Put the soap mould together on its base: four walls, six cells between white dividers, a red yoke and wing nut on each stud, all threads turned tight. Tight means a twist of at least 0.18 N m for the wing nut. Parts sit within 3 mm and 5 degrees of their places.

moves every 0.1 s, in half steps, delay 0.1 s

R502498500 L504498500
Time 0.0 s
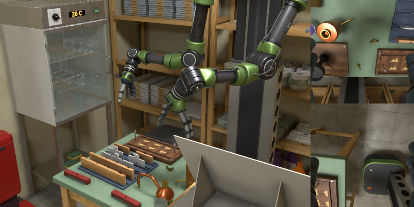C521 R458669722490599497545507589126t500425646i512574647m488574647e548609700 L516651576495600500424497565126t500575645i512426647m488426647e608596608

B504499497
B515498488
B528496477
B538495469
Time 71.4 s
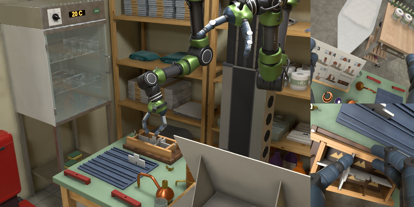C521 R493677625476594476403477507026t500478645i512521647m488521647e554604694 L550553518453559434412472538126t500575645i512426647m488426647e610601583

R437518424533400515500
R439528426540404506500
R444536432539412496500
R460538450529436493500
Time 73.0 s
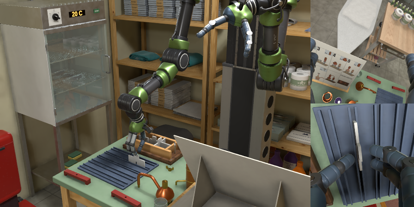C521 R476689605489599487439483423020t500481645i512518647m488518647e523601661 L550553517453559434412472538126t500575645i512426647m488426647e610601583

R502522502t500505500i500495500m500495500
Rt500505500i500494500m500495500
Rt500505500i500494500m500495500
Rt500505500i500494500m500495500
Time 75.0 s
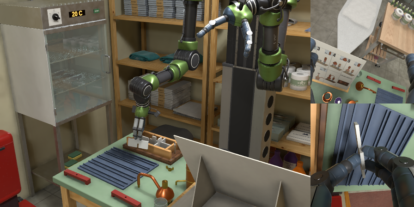C521 R480675617485595474483472406000t500491645i512507647m488508646e540606681 L550553518453559434412472539126t500575645i512426647m488426647e610601583

R531464597525396512500
R529480593528398497500
R526504587528404481500
R523534578527410468500
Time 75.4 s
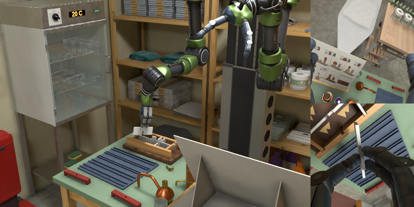C521 R485669633492597478543484411000t500491645i512507647m488508646e552604696 L550553517453559434412472538126t500575645i512426647m488426647e610601583

R518552564521428468500
R512554541514452477500
R506540523507474489500
hold
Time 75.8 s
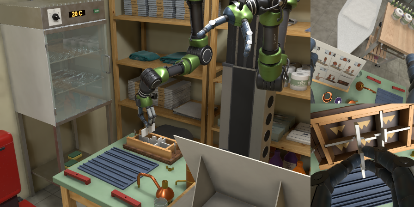C521 R489676645516598493575483436000t500491645i512507647m488508646e555604696 L550553517453559434412472538126t500575645i512426647m488426647e610601583

hold
hold
hold
hold
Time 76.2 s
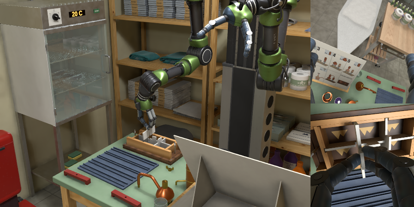C521 R489678646518598495578483440000t500491645i512507647m488508646e555604696 L550553517453559434412472538126t500575645i512426647m488426647e610601583

hold
R502502502502502502500
R502504504504504504500
R502508504
R502512502
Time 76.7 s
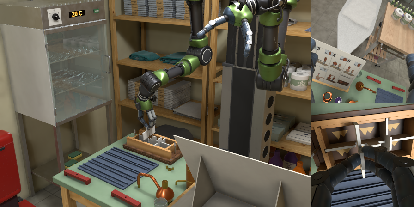C521 R489679646517598496577484439000t500491645i512507647m488508646e555604696 L550553517453559434412472538126t500575645i512426647m488426647e610601583

R502514500
R500510500
R498506498
R498504498
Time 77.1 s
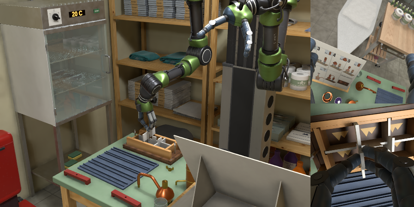C521 R489681646516599496577485438000t500491645i512507647m488508646e554604696 L550553517453559434412472538126t500575645i512426647m488426647e610601583

R498506498
R500510500
R504512504493500505500
R507514509489500509500
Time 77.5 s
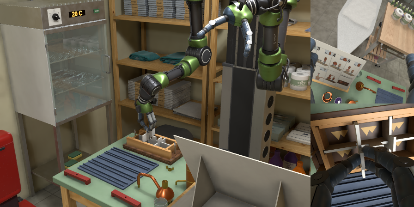C521 R489682646516599497577485438000t500491645i512507647m488508646e554604695 L550553517453559434412472538126t500575645i512426647m488426647e610601583

R509516511
R505516507493500505500
R502520502
R502526502
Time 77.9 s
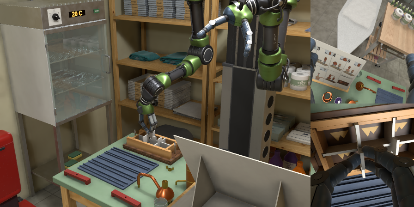C521 R490685647512599492578485439000t500491645i512507647m488508646e557603698 L550553518453559434412472538126t500575645i512426647m488426647e610601583

R500530502
R502528502
R502520502
hold
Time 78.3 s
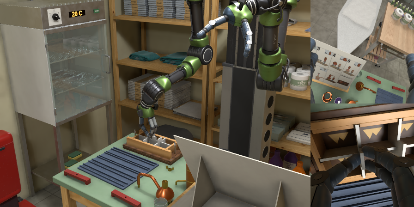C521 R490690647512599491578485439000t500491645i512507647m488508646e556604697 L550553517453559434412472538126t500575645i512426647m488426647e610601583

hold
hold
hold
R500500500t500510496i500491496m500491496
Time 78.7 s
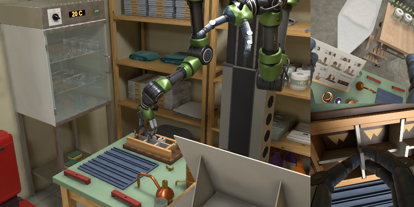C521 R490691647511599491578486439000t500491645i512508647m488508646e556604697 L550553517453559434412472538126t500575645i512426647m488426647e610601583

R500498500t500503499i500497499m500497499
Rt500499500i500501500m500501500
R502496502t500498500i500502500m500502500
R502488502t500497500i500503500m500503500
R502474500t500496500i500504500m500504500
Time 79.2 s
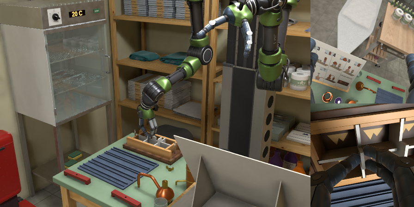C521 R490690647512599491578485439004t500489645i512510647m488510647e556604697 L550553517453559434412472538126t500575645i512426647m488426647e610601583

R501448494500498502500t500488500i500512500m500511500
R498424482497492508500t500482500i500518500m500517500
R493408451492480523500t500486500
R486408416486468541500t500492500
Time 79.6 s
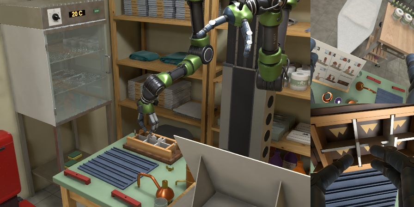C521 R489681645509599491580487441031t500475645i512523647m488523647e557603699 L550553517453559434412472538126t500575645i512426647m488426647e610601583

R480422388479456554500t500497500
R478440369474448560500
R477456359475444554500
R476464353480440546500
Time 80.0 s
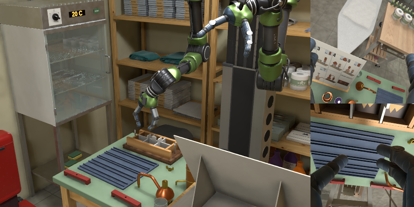C521 R485668625483596479593509464042t500470645i512529647m488528647e555602704 L550553517453559434412472538126t500575645i512426647m488426647e610601583

R474472351489440533500
R472476349496440524500
R470476349504440518500
R468476348511440513500
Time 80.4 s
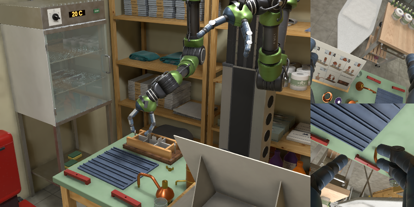C521 R480664599475590465597526496042t500470645i512529647m488529647e548604697 L550553517453559434412472538126t500575645i512426647m488426647e610601583

R466476348524438504500
R464478346537438493500
R462476344550438485500
R462476344554438479500
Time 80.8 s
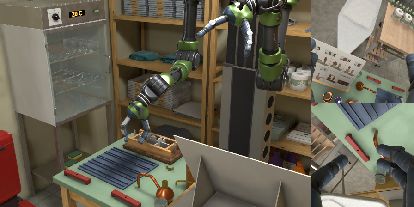C521 R475661573485595473591524535042t500470645i512529647m488529647e538605676 L550553517453559434412472538126t500575645i512426647m488426647e610601583

R466474350550438479500
R471474363542440482500
R478476393527452487500
R485480424515466493500
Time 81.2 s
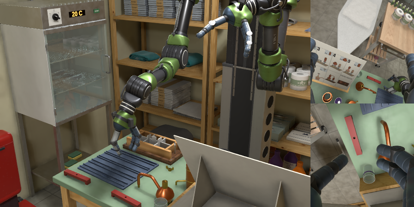C521 R470658548502600500573499568042t500470645i512529647m488529647e521593641 L550553517453559434412472538126t500575645i512426647m488426647e610601583

R492488461504480498500
hold
hold
R500498502
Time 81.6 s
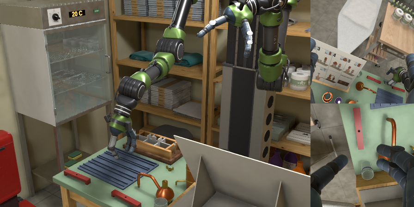C521 R468656540503600505565494576042t500470645i512529647m488529647e515583628 L550553517453559434412472538126t500575645i512426647m488426647e610601583

hold
hold
R500500502 L500502502
R500508502e496506496 L502510504e498510498
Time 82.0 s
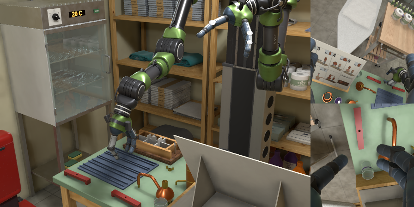C521 R468656540503600504565495576042t500470645i512529647m488529647e515583628 L550553517453559434412472538126t500575645i512426647m488426647e610601583

R502522504e496520496 L502522504e498524498
R502536504e496536496 L502536504e498538496
R502550504e496542496 L500548502e500548502
R500558502e495544493 L500558502e503554508
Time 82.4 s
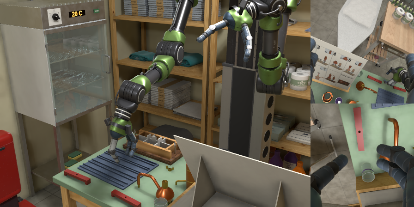C521 R468660540503600504565495576042t500470645i512529647m488529647e515586628 L550557517453559434412472538126t500575645i512426647m488426647e610604583

R500560502e495544493 L500560502e505554511
R500552502e496546496 L502554504e502552504
R502548502e496548496 L502550504e500552500
R502548502e496548496 L502548504e498552498
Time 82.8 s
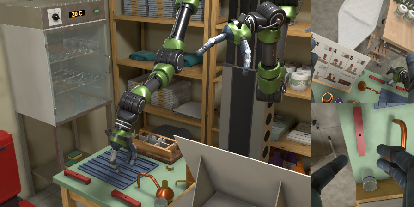C521 R468670540503600504565495576042t500470645i512529647m488529647e515594628 L550567517453559434412472539126t500575645i512426647m488426647e611614585

R502550504e496548496 L502550504e498552498
R500552502e496548496 L502552502e498552500
R500550502e496548496 L500552502e498552498
R500550502e496548496 L500550502e498552498
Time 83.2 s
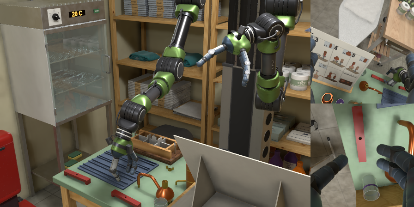C521 R468680540503600504565495576042t500470645i512529647m488529647e515603628 L550576517453559434412472538126t500575645i512426647m488426647e611622585

R502548504e498548498 L500548504e496550496
R502548504e498548498 L502548504e498550498
R502548504e496548496 L502548504e498550498
R500548502e496546496 L502548504e498550498
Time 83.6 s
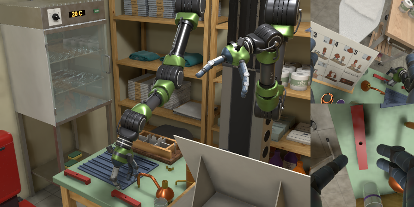C521 R468688540503600504565495576042t500470645i512529647m488529647e515612628 L550585517453559434412472538126t500575645i512426647m488426647e611631585

R500546502e496548496 L500546502e496550496
R500538502e498550498 L500538502e491546485
R500524502e498538500 L500526502e491534485
hold
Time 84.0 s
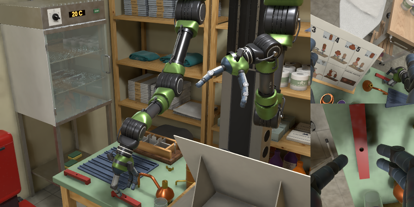C521 R468696540503600504565495576042t500470645i512529647m488529647e515621628 L550593517453559434412472538126t500575645i512426647m488426647e611640584

hold
hold
R502514504t500503500i500496500m500496500
R502528504t500505500i500494500m500495500
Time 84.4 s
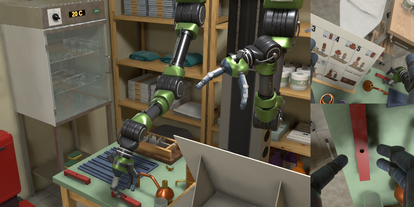C521 R468697540503600504565495576042t500470645i512529647m488529647e515624628 L550594517453559434412472539126t500575645i512426647m488426647e610642583

R500536502i500494500m500495500
R500534502t500505500i500494500m500495500
R500524502t500505500i500494500m500495500
Rt500505500i500494500m500495500
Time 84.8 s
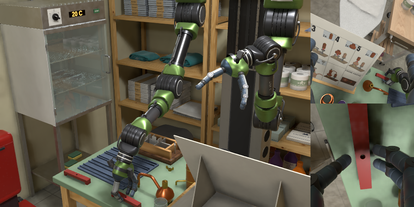C521 R468703540503600504565495576029t500476645i512522647m488522647e514622627 L550594517453559434412472538126t500575645i512426647m488426647e610642583

Rt500505500i500494500m500495500 L502498504
Rt500505500i500494499m500494500
Rt500505500i500494499m500494500
Rt500501500i500498500m500499500
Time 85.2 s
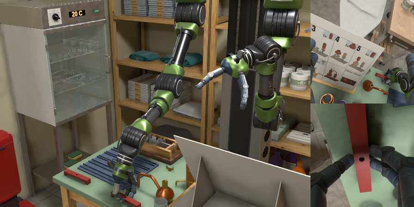C521 R468704540503600504565495576019t500481646i512517647m488517647e514622626 L550594517453559434412472538126t500575645i512426647m488426647e610642583

Rt500506498i500494498m500496498
Rt500512495i500490496m500491496
Rt500516493i500487495m500488495
Rt500515494
R502488504i500487495m500488496
R501472510498502500500
R500450524496508502500
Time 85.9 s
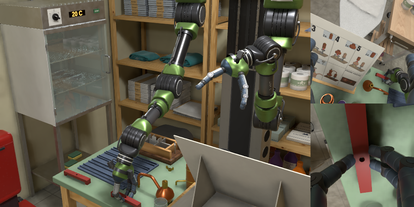C521 R468703540503600504565495576017t500482645i512516647m488516647e514622627 L550594517453559434412472538126t500575645i512426647m488426647e610642583

R498428546489516505500
R497412570483524508500
R499410598475534514500
R501416621468542515500
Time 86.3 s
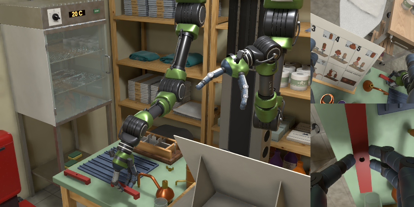C521 R468693546501600498570501571017t500482645i512516647m488516647e519631637 L550594517453559435412472539126t500575645i512426647m488426647e610642583

R501430635466548515500
R503444643469550513500
R506458647473552510500
R508468647479552506500
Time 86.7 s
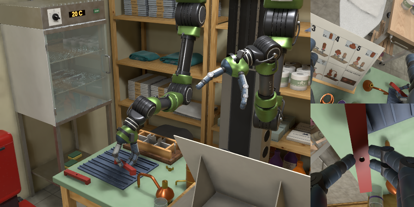C521 R467680567490598481585519549017t500482645i512516647m488516647e530643661 L550594518453559434412472539126t500575645i512426647m488426647e610642583

R508476649486554501500
R508480649490554495500
R508484649495554491500
R510488650497554490500
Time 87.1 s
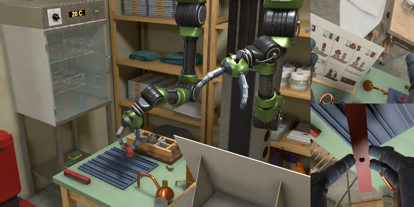C521 R468675592481595475596524518017t500482645i512516647m488516647e540647681 L550594517453559434412472539126t500575645i512426647m488426647e610642583

R510490650501554490500
R510492648503554486500
R510494648508554481500
R508498647512554475500
